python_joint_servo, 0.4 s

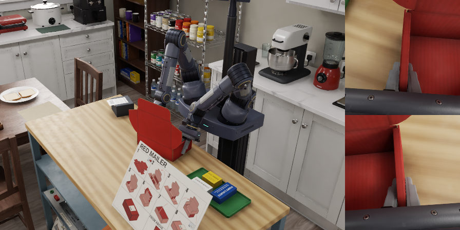R joints -40 49 -27 118 24 -11 -15, 495 -63 24, 55 10 -83, 18 -98 0, 10. L joints 14 42 28 130 61 -49 -59, 451 163 25, 54 10 -83, 18 -98 0, 9. Torso joints 560. Base. Camera 1497 1282 1075, -58 -66 -48, -76 65 2
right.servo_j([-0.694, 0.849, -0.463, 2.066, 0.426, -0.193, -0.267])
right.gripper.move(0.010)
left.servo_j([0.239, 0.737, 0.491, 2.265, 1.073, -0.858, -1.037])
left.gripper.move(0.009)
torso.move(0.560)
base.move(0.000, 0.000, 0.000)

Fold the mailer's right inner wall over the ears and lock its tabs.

right.servo_j([-0.714, 0.833, -0.470, 2.089, 0.431, -0.218, -0.262])
right.gripper.move(0.000)
left.servo_j([0.246, 0.746, 0.491, 2.286, 1.005, -0.887, -0.991])
left.gripper.move(0.000)
torso.move(0.559)
